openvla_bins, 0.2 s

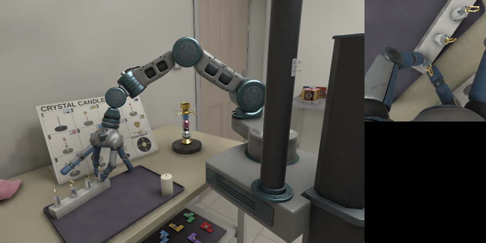R -276 176 742, -19 98 -1, -78 -14 61, 14, tips 0 -16 157, 123 0 139, 0 17 157, -123 0 139. Base. Camera 421, -4 -96 -28

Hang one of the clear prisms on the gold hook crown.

129 116 125 128 128 128 0 128 128 128 126 128 130 128 128 128 129 128 129 128 128 128
